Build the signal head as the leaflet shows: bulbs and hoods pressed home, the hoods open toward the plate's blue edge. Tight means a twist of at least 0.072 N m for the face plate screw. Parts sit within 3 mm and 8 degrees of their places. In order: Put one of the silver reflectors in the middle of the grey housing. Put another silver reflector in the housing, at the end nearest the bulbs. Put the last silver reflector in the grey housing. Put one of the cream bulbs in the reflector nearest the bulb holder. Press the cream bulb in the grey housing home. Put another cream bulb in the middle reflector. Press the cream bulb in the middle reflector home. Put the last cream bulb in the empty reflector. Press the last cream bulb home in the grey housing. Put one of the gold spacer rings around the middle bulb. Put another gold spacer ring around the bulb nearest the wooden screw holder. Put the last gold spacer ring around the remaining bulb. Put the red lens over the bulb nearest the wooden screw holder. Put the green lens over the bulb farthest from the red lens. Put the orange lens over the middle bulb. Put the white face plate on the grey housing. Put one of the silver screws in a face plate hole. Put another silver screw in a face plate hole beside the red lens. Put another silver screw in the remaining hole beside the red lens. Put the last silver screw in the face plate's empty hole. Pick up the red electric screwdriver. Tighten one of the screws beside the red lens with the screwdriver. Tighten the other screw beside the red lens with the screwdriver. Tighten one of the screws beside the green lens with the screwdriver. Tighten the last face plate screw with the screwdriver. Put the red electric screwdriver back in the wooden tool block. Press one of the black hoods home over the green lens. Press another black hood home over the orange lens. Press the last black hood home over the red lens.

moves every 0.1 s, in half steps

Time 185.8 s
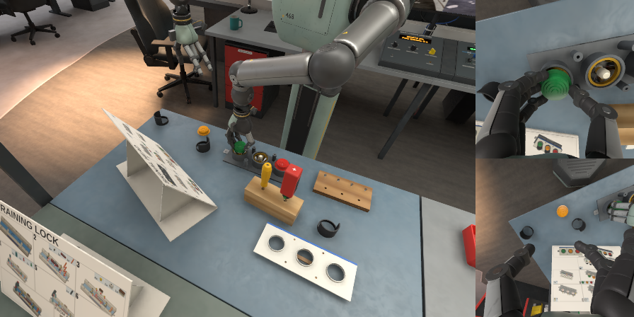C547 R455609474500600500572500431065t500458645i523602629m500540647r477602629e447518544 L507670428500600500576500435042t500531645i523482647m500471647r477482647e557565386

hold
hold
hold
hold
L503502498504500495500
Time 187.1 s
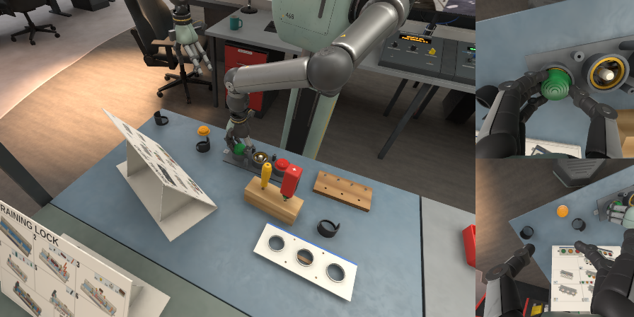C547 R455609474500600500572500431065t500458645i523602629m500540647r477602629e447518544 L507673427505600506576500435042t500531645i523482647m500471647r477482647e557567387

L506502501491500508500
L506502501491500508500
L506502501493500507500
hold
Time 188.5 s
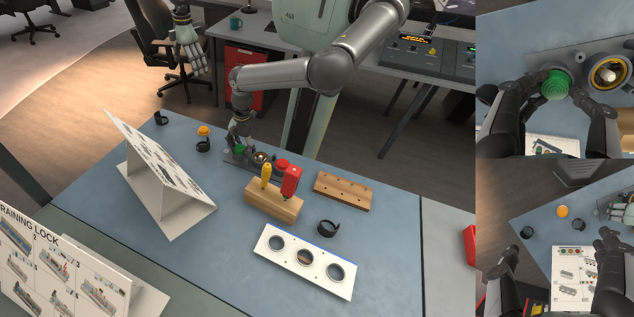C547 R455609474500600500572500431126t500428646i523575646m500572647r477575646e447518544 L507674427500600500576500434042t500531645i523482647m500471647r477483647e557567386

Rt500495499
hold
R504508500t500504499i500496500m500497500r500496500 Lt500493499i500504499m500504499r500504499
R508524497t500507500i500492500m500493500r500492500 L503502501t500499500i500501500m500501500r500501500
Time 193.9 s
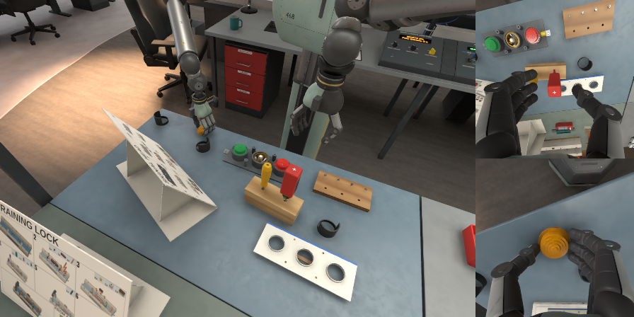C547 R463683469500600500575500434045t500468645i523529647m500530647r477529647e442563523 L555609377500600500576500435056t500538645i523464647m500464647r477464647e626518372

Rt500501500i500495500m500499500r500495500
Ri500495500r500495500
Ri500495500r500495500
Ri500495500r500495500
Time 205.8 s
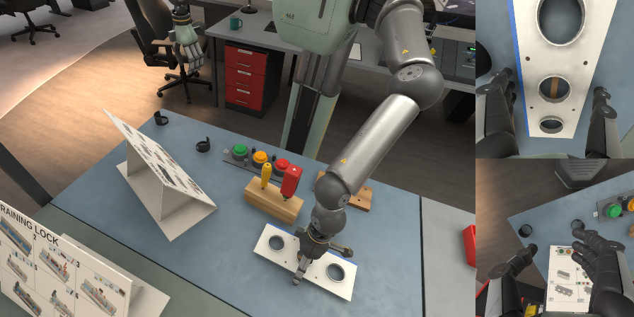C547 R454609473500600500576500435057t500462645i523536647m500536647r477536646e447518544 L556682320500600500453500412126t500576645i523426646m500426647r477426646e597567367

hold
hold
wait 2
Lt500496500i500504501m500503500r500504501
Lt500494500i500506501m500505500r500506501
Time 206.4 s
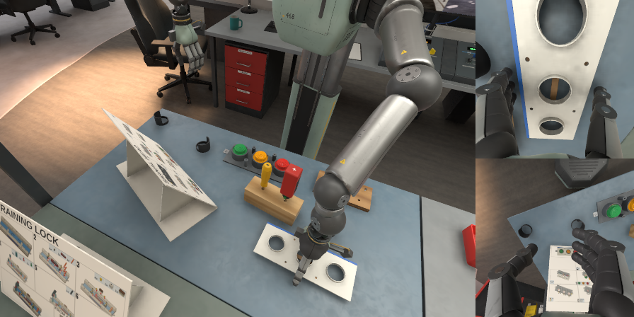C547 R454609473500600500576500435057t500462645i523536647m500536647r477536646e447518544 L556683320500600500453500412126t500575646i523426646m500427647r477426646e597567368

Li500505500r500506500
Lt500498499i500504500m500504500r500504500
Lt500498499i500503499m500504499r500504499
Lt500497500i500504500m500504500r500504500
L501498502t500497500i500504500m500504500r500504500
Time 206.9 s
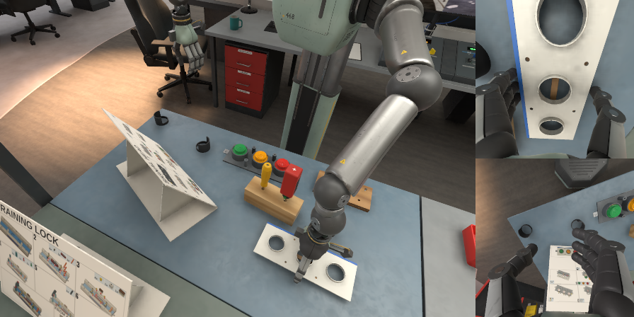C547 R454609473500600500576500435057t500462645i523536647m500536647r477536646e447518544 L556683320500600500453500412115t500568645i523435647m500435647r477436647e597567368

Lt500497500i500505500m500505500r500505500
Lt500497499r500505500
Lt500497499i500504500m500504500r500505500
Lt500501500i500504500m500499500r500499500
Lt500496501i500502500m500502500r500502500
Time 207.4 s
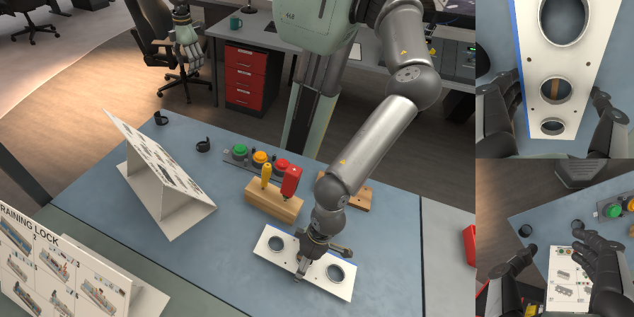C547 R454609473500600500576500435057t500462645i523536647m500536647r477536646e447518544 L556683320500600500453500412111t500567645i523440647m500439647r477439647e597568368

Lt500486503i500505501m500507501r500507501
Lt500476503i500509502m500512502r500512502
Lt500475503i500511502m500512502r500513502
Lt500474501i500514501m500514501r500514501
Lt500475502
Lr500515501
Lt500475502i500513501r500514501
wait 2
L502496503
hold
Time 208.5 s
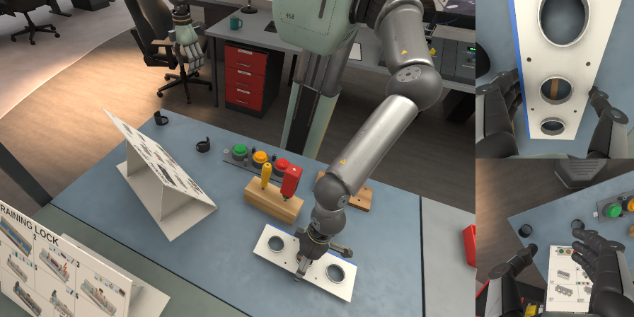C547 R454609473500600500576500435057t500462645i523536647m500536647r477536646e447518544 L556683320500600500453500412106t500565645i523441647m500441647r477441647e597567368

hold
hold
L501474502
L501448502
L500420500
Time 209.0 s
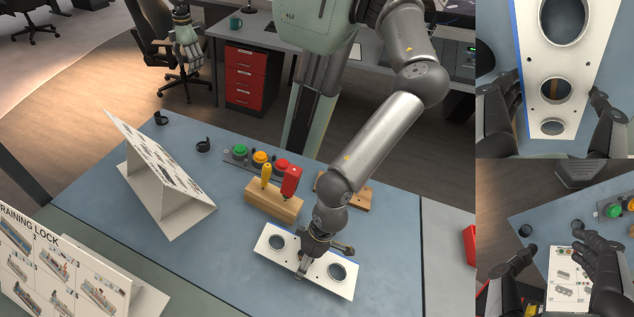C547 R454609473500600500576500435057t500462645i523536647m500536647r477536646e447518544 L556678320500600500453500412106t500565645i523441647m500441647r477441647e599564367

L502400503
L501382502
L501372502
L501370502
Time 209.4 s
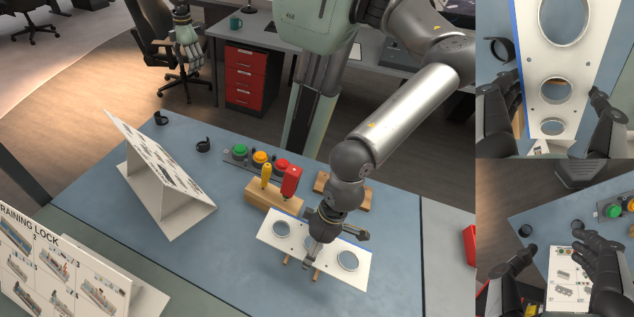C547 R455609473500600500576500435057t500462645i523536647m500536647r477536646e447518544 L556654320500600500453500412106t500565645i523441647m500441647r477441647e607550365

L502370503
L499380513e509436506
L495390522500498500500e507442507
L487412546e508446509
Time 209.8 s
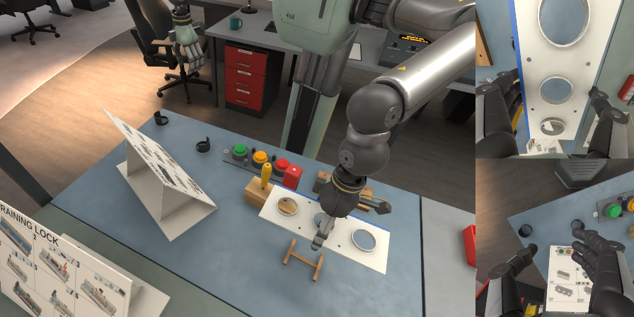C547 R454609473500600500576500435057t500462645i523536647m500536647r477536646e447518544 L556628322499600500454500411106t500565645i523441647m500441647r477441647e612536366

L481442571e510460508
L476468596e509472506
L468486613e502474506
L464496622e492480505
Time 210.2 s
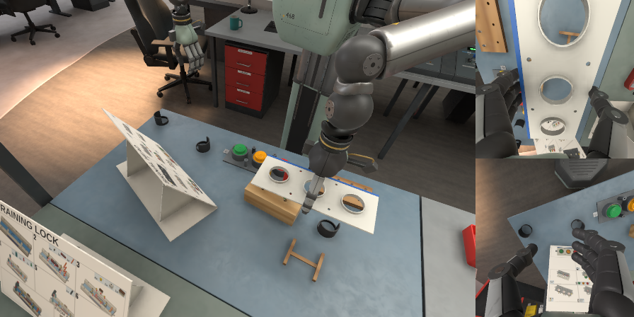C547 R454609473500600500576500435057t500462645i523536647m500536647r477536646e447518544 L551620338500600500454500411106t500565645i523441647m500441647r477441647e616528368

L465498624502498499500
L465498624
L464496622e463482505
L465498624e453472508
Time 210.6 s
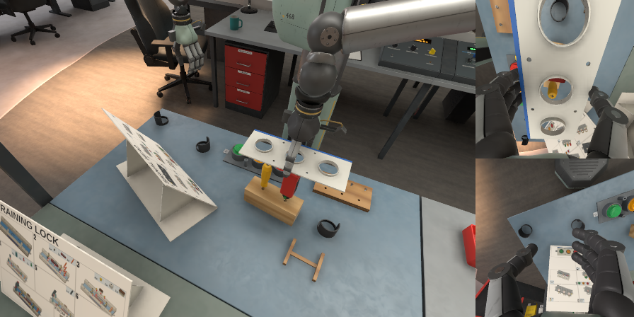C547 R454609473500600500576500435057t500462645i523536647m500536647r477536646e447518544 L542620369500600500455500411106t500565645i523441647m500441647r477441647e612525368

L467498623e444478509
L465496624e434488509
L466498621e427492511
L467502616e421494517
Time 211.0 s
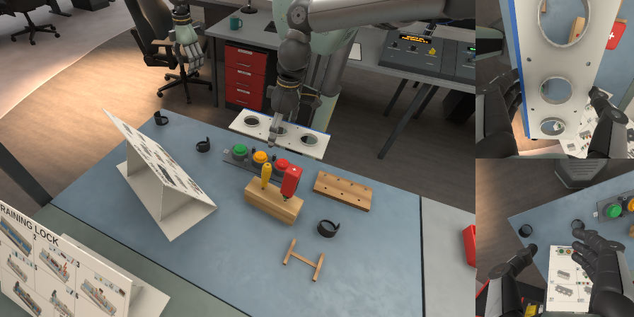C547 R454609473500600500576500435057t500462645i523536647m500536647r477536646e447518544 L534620395500600500455500411106t500565645i523441647m500441647r477441647e598521371

L470512609501498502500e419500521
L476532589e426520514
L484556565e433538510
L492584536e446556504
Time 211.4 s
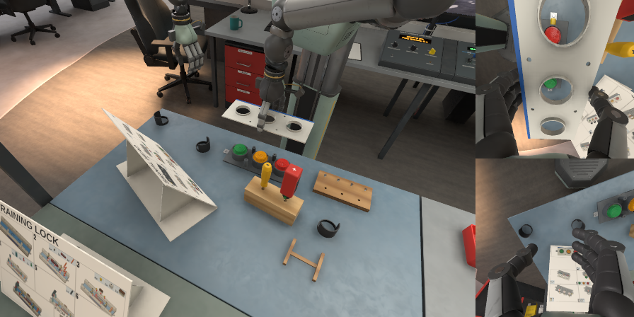C547 R454609474500600500576500435057t500462645i523536647m500536647r477536646e447518544 L528628415500600499456500410106t500565645i523441647m500441647r477441647e581525375

L498608515e458582498
L502616503503498501500e474594493
L503620501
L502608499
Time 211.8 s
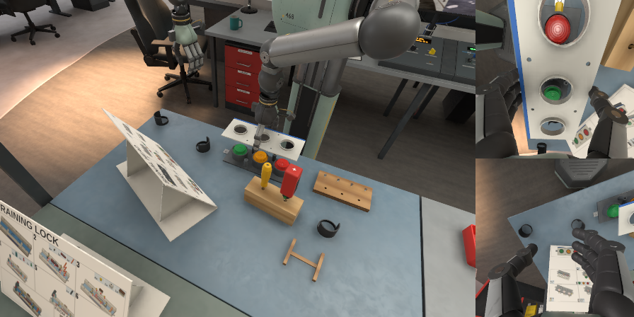C547 R454609473500600500576500435057t500462645i523536647m500536647r477536646e447518544 L528653417500600501456501410106t500565645i523441647m500441647r477441647e574544374

L503592501
L504568502
L503546501
L502522499
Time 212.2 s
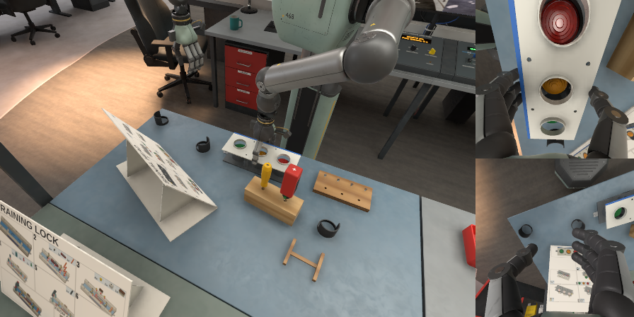C547 R454609473500600500576500435057t500462645i523536647m500536647r477536646e447518544 L528669417500600501456501410106t500565645i523441647m500441647r477441647e571556375

L503504501
hold
hold
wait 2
L502498499
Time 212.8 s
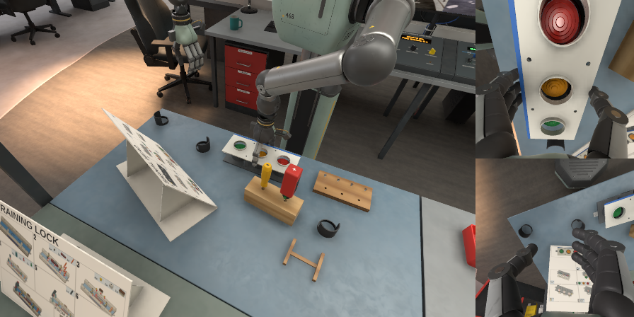C547 R454609473500600500576500435057t500462645i523536647m500536647r477536646e447518544 L528671417500600501456501410106t500565645i523441647m500441647r477441647e571556375

L503498498
hold
hold
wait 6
L503504505498500501500
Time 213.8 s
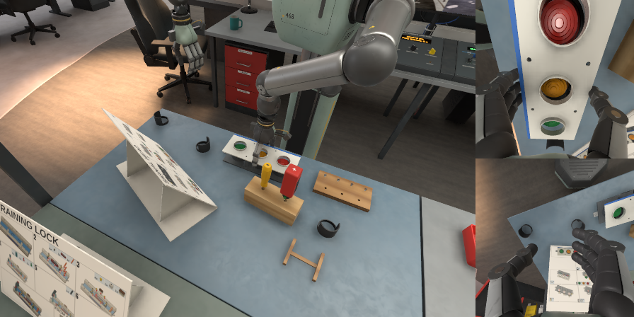C547 R454609473500600500576500435057t500462645i523536647m500536647r477536646e447518544 L528671417500600501456501410106t500565645i523441647m500441647r477441647e572556375

L504510510
L503514508498500501500e488508508
L502516503e492508505
L503516501e495508503
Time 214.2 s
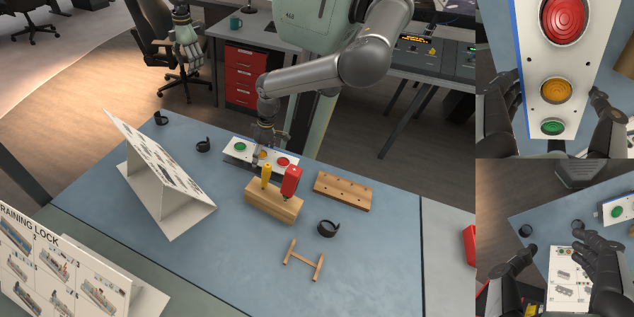C547 R454609473500600500576500435057t500462645i523536647m500536647r477536646e447518544 L528675418500600499456499410106t500565645i523441647m500441647r477441647e570558376

L503512501e498508501
L503506501
hold
hold
